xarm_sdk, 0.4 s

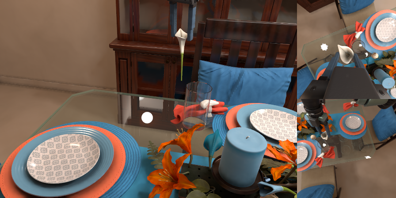R 350 -403 1074, 16 -5 -99, -44 -90 -3, 46. Camera -381 -446 1262, 85 16 -50, 20 -98 2
arm.set_servo_cartesian([350.0, -402.8, 1074.3, -178.3, -9.6, -26.2])
arm.set_gripper_position(487)

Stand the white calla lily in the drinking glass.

arm.set_servo_cartesian([347.2, -451.8, 1082.0, -168.9, -16.6, -41.1])
arm.set_gripper_position(478)
